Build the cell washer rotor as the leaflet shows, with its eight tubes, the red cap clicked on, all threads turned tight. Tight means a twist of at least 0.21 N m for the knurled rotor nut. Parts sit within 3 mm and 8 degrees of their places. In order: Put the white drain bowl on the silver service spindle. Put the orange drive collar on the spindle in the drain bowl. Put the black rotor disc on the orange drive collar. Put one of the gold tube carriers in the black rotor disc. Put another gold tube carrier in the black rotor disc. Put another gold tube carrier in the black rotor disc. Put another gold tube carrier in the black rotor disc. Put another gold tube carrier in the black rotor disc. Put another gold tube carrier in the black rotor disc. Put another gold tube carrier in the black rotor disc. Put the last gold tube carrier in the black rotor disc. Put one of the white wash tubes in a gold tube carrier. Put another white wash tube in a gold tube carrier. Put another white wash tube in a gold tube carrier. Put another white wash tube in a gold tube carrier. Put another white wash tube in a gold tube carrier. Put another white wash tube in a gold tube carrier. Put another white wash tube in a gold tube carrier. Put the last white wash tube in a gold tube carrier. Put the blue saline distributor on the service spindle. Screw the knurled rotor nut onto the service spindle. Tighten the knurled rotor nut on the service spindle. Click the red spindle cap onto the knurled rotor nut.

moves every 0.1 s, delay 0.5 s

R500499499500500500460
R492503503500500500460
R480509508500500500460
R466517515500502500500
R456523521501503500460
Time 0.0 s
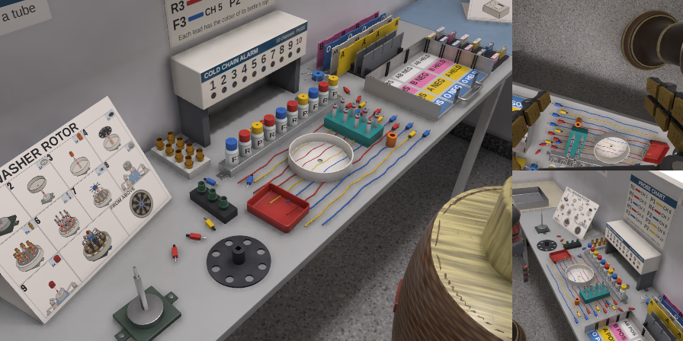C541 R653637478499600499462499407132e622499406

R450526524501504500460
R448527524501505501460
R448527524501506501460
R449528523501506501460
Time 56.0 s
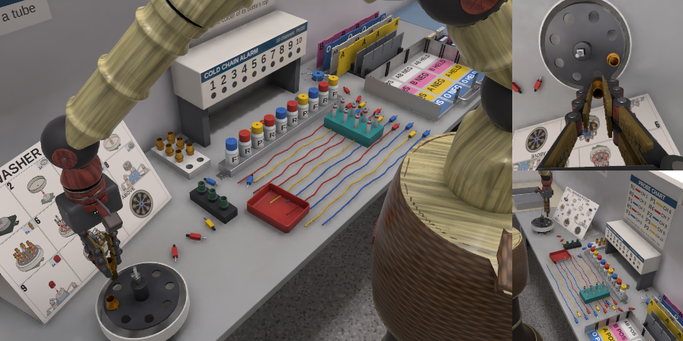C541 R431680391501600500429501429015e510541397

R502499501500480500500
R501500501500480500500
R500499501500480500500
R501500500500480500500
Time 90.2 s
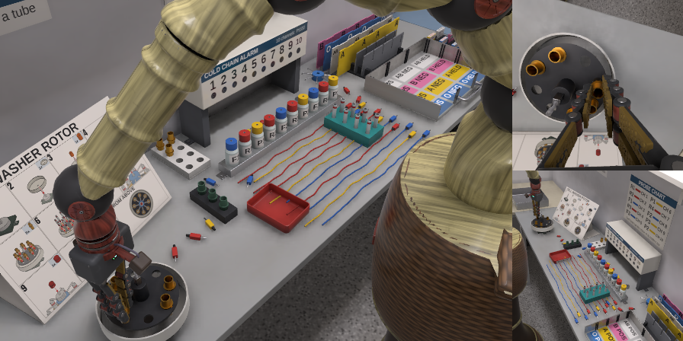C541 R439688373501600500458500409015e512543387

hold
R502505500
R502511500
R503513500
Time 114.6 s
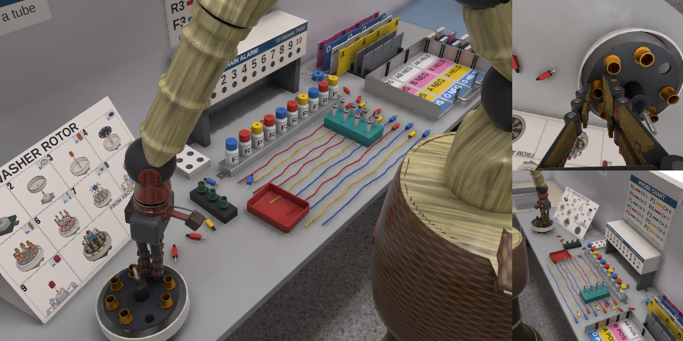C541 R450693399489599502480500402019e517537400

R499468526500502500500
R498472546500503500500
R496480562500505499500
R495486567500507499500
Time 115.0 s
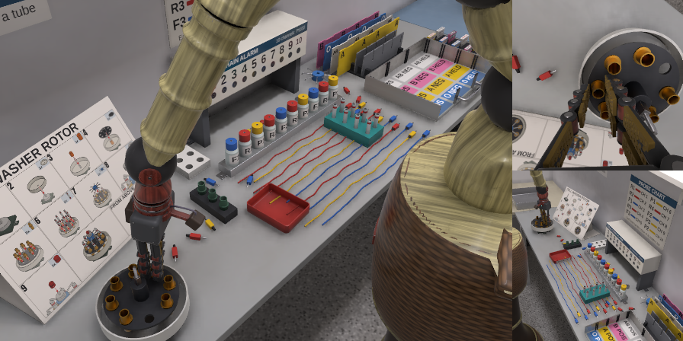C541 R450693399489599502480500402023e517537400

R495490568500508500500
R496491567501509500500
R496492568501510500500
R495494568501510500500
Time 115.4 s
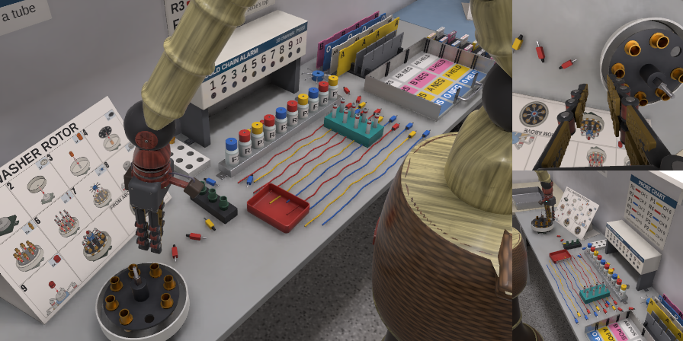C541 R449682412489599503477500403029e522530406

R496497569501510500500
R495498569501511500500
R496499566501511500500
R496501563501510501500
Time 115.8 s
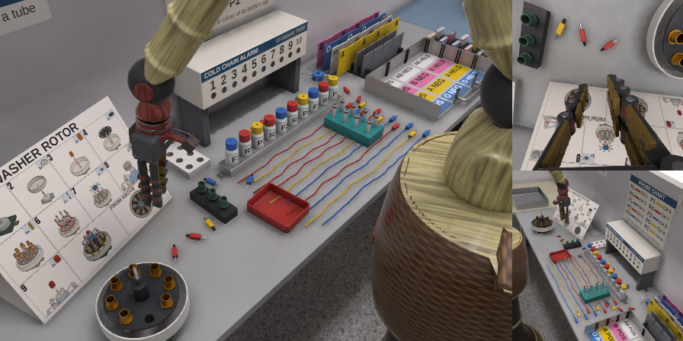C541 R446678440490599503465500406029e522530421

R497502558502509501500
R497503555502508500500
R496505557501508500500
R495510562501508500500
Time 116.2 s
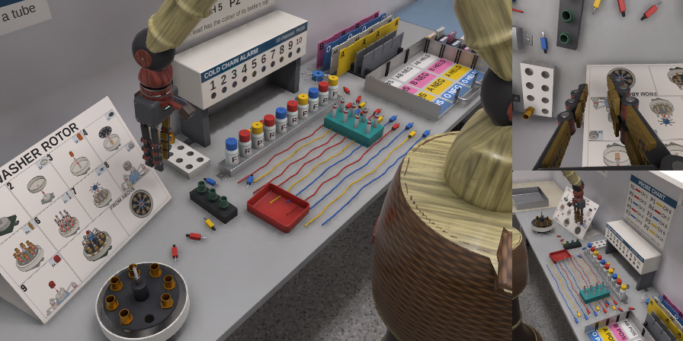C541 R444677468491599504451499413029e522535435

R496516564501508501500
R496521561501506501500
R498526546501504501500
R499528530
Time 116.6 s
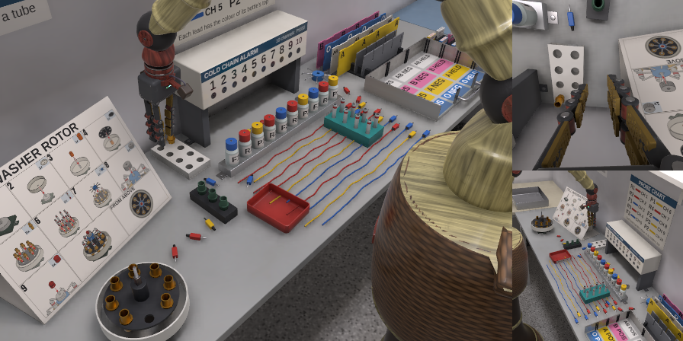C541 R442679492492599506441500419029e520542447

R500523513502501501500
R500515503
R500507497
R500501497
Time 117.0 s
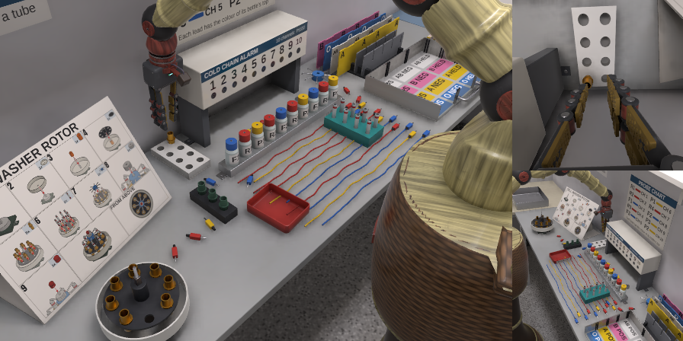C541 R439687518492599507433500426029e518558461

R500498499500500500500
R500498499
hold
hold
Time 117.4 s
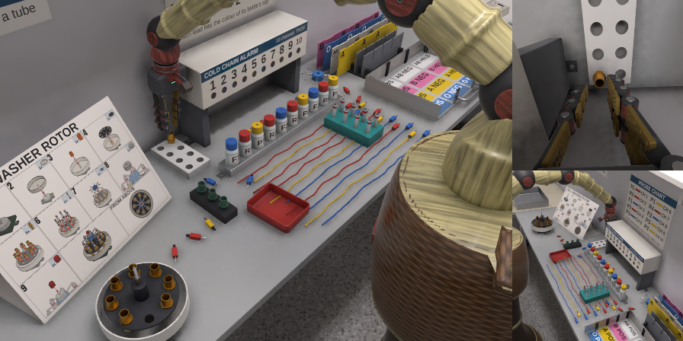C541 R439696524492599508432500427029e517569466

hold
R502498497
R501498496
R501498496
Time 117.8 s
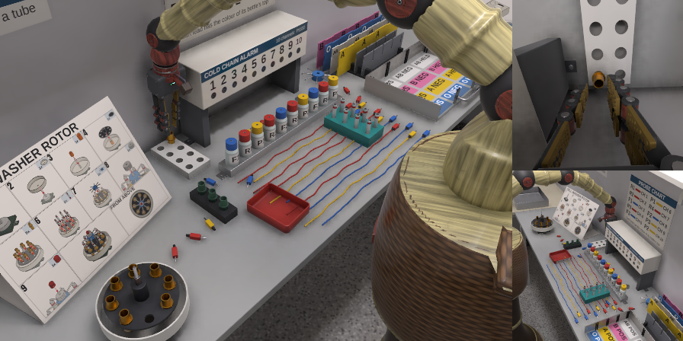C541 R439696524492599508432500427029e517570466

hold
hold
R501499500
R500505500
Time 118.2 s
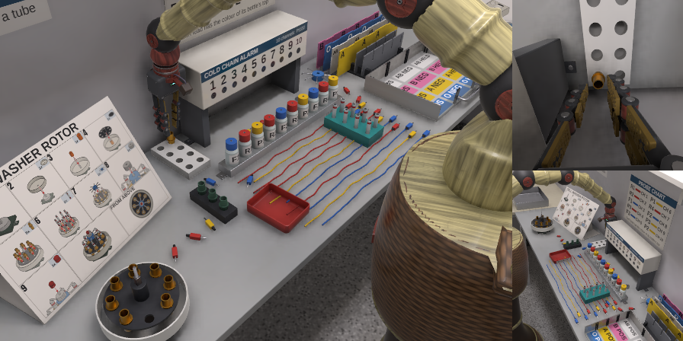C541 R439696524492599508432500427029e517570466

R500512501
R501516500
R501514499500500500478
R501507499
hold
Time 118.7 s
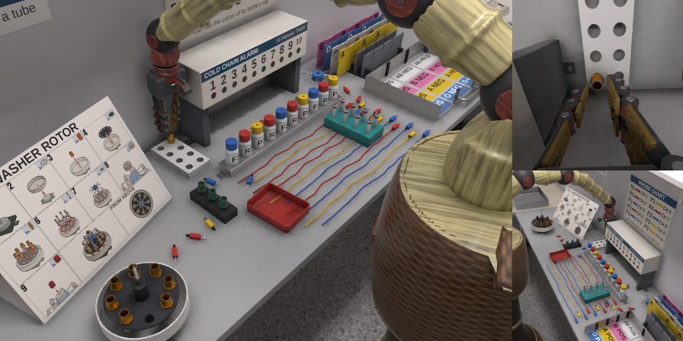C541 R439697523492599508432500427029e517570466

hold
hold
hold
hold
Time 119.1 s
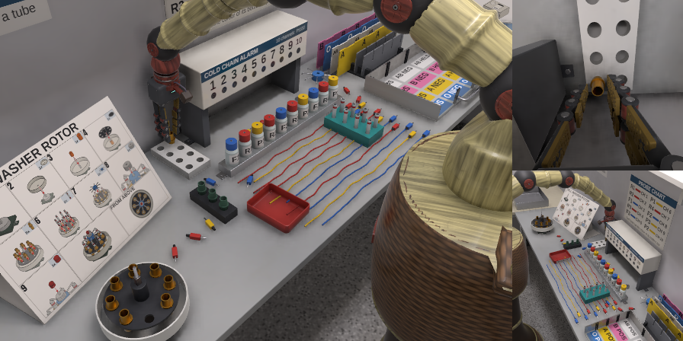C541 R438703524493599507432500427029e516575467

hold
R501496498
R501486498
R501473497
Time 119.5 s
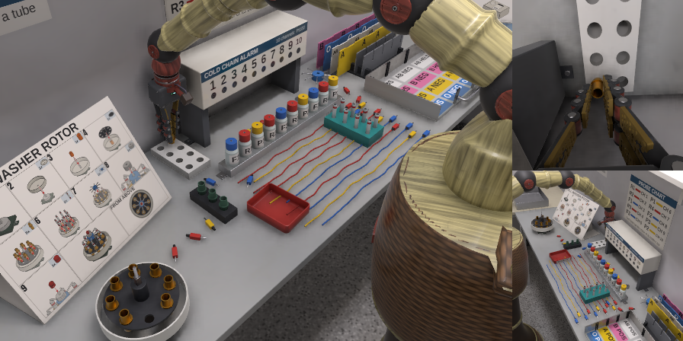C541 R439703524492599508432500427017e516576467

R503464491
R506464480500500500500
R509467464
R511469450
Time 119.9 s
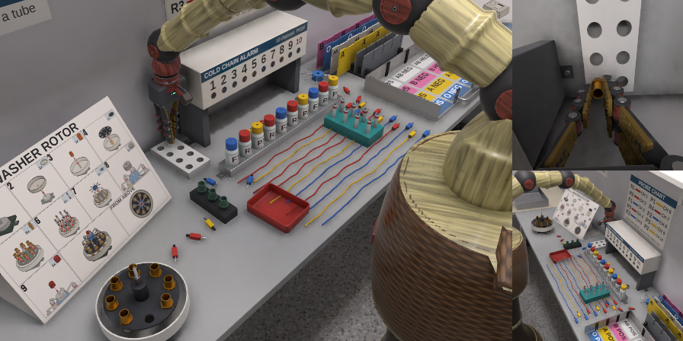C541 R438703524492599508432500427015e516575467

R512474441
R513478438
R514483437499501499500
R513486437
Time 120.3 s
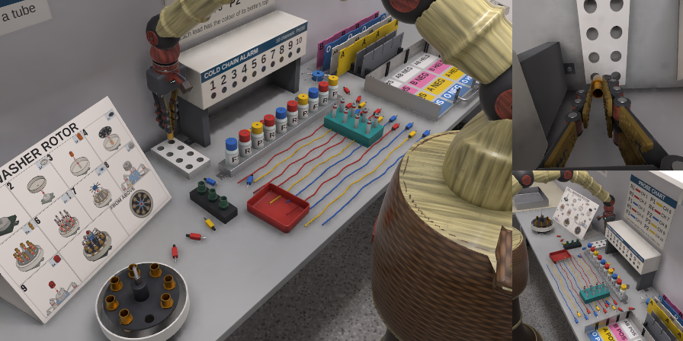C541 R439692520492599508432500427015e518563464

R513488437
R513489436
R512490436499501500500
R512491436
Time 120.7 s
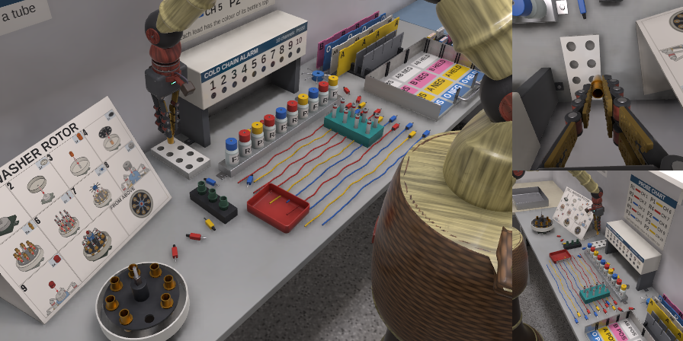C541 R444682501491599509432500427015e521545451

R511492436
R511493436
R510495436
R510496437499501500500
